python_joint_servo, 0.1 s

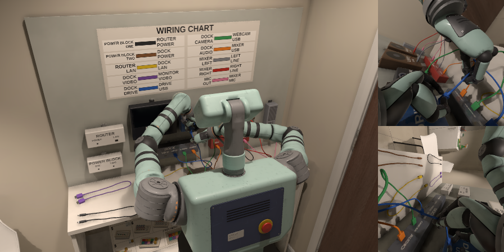R joints 71 59 -53 119 70 -57 -9, 544 -72 208, 73 0 -69, 0 100 0, 0, tips 12 42 104, 18 40 105, 4 40 104. L joints 94 16 -43 58 101 -97 -9, 607 -71 235, 25 18 -95, -6 98 17, 2, tips 14 -28 91, 15 -48 93, 5 -38 53. Torso joints 206. Base. Camera -511 346 921, 82 -30 -48, -34 -94 1
right.servo_j([1.244, 1.032, -0.930, 2.084, 1.216, -0.991, -0.158])
right.gripper.move(0.000)
right.move_thumb(0.012, 0.042, 0.104)
right.move_index(0.018, 0.040, 0.105)
right.move_middle(0.004, 0.040, 0.104)
left.servo_j([1.639, 0.279, -0.758, 1.004, 1.763, -1.691, -0.159])
left.gripper.move(0.002)
left.move_thumb(0.014, -0.028, 0.091)
left.move_index(0.015, -0.048, 0.093)
left.move_middle(0.005, -0.038, 0.053)
torso.move(0.206)
base.move(0.000, 0.000, 0.000)

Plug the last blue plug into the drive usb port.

right.servo_j([1.270, 1.042, -0.925, 2.084, 1.260, -1.002, -0.156])
right.move_thumb(0.019, 0.078, 0.081)
right.move_index(0.014, 0.015, 0.089)
right.move_middle(0.004, 0.028, 0.097)
left.servo_j([1.640, 0.284, -0.759, 1.018, 1.753, -1.688, -0.165])
left.gripper.move(0.000)
left.move_thumb(0.016, -0.040, 0.084)
left.move_index(0.017, -0.038, 0.086)
